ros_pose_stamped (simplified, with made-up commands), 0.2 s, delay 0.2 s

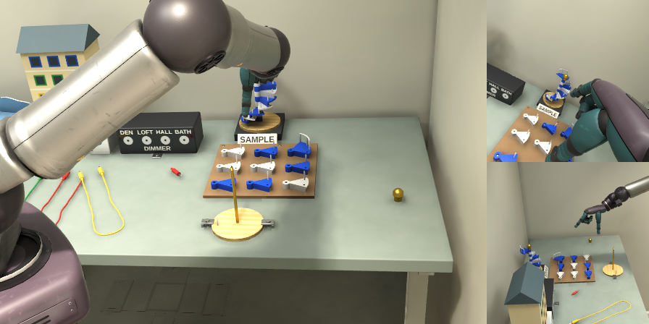R 639 188 1044, 6 41 -91, 67 66 34, 72, tips 15 -12 123, 15 106 124, 6 44 75, -10 40 66, -21 39 60. Base. Camera -50 -759 1549, 50 71 -50, 79 -61 -8
pose: {position: {x: 0.6389, y: 0.1880, z: 1.0436}, orientation: {x: -0.355, y: -0.911, z: -0.206, w: 0.045}}
gripper: {position: 0.0720}
thumb: {thumb_x: 0.0151, thumb_y: -0.0123, thumb_z: 0.1230}
index: {index_x: 0.0154, index_y: 0.1055, index_z: 0.1238}
middle: {middle_x: 0.0059, middle_y: 0.0439, middle_z: 0.0747}
ring: {ring_x: -0.0101, ring_y: 0.0402, ring_z: 0.0664}
little: {little_x: -0.0211, little_y: 0.0394, little_z: 0.0597}
base: {forward: 0.0000, left: 0.0000, turn_left: 0.000}

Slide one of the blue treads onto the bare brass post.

pose: {position: {x: 0.6392, y: 0.1878, z: 1.0019}, orientation: {x: -0.356, y: -0.911, z: -0.206, w: 0.045}}
gripper: {position: 0.0715}
thumb: {thumb_x: 0.0149, thumb_y: -0.0120, thumb_z: 0.1231}
index: {index_x: 0.0157, index_y: 0.1056, index_z: 0.1242}
middle: {middle_x: 0.0058, middle_y: 0.0430, middle_z: 0.0752}
ring: {ring_x: -0.0102, ring_y: 0.0402, ring_z: 0.0666}
little: {little_x: -0.0208, little_y: 0.0393, little_z: 0.0596}
base: {forward: -0.0001, left: 0.0000, turn_left: 0.000}
